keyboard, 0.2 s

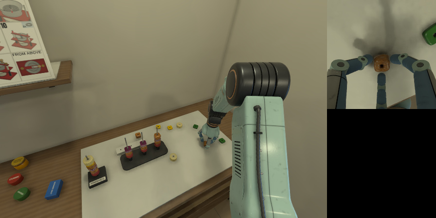R 253 657 525, 0 100 0, 71 1 -71, 41, tips 0 -28 147, 24 14 147, -26 15 146. Base. Camera 695, 0 61 79, 100 0 0

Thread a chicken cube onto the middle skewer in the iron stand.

> f1 x9 thumb 0 3 0 index -3 -2 0 middle 2 -1 0
